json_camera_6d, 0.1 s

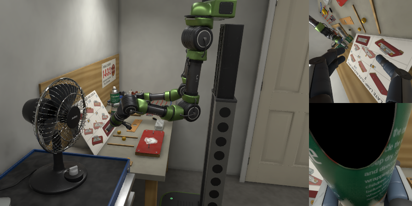R -332 4 1780, -100 7 4, 1 -34 94, 1, tips 0 -8 140, 12 11 140, -12 9 139. L -212 105 1348, -22 22 95, -63 71 -31, 74, tips 0 46 145, 12 -45 147, -12 -45 147. Base. Camera 700, 4 -95 -30
{"right": {"position": [-0.332, 0.004, 1.780], "rotation": [-0.079, -0.938, -0.339, 0.012, -0.341, 0.940], "gripper": 0.001, "thumb": [0.000, -0.008, 0.140], "index": [0.012, 0.011, 0.140], "middle": [-0.012, 0.009, 0.139]}, "left": {"position": [-0.212, 0.105, 1.348], "rotation": [0.744, 0.668, 0.022, -0.630, 0.712, -0.309], "gripper": 0.074, "thumb": [0.000, 0.046, 0.145], "index": [0.012, -0.045, 0.147], "middle": [-0.012, -0.045, 0.147]}, "base": [0.000, 0.000, 0.000]}

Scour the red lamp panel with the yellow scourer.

{"right": {"position": [-0.359, 0.023, 1.796], "rotation": [-0.037, -0.956, -0.293, 0.064, -0.295, 0.954], "gripper": 0.000, "thumb": [0.000, 0.015, 0.125], "index": [0.012, 0.002, 0.137], "middle": [-0.012, -0.004, 0.135]}, "left": {"position": [-0.211, 0.105, 1.348], "rotation": [0.743, 0.668, 0.022, -0.631, 0.712, -0.309], "gripper": 0.074, "thumb": [0.000, 0.046, 0.145], "index": [0.012, -0.045, 0.147], "middle": [-0.012, -0.045, 0.147]}, "base": [0.000, 0.000, 0.000]}
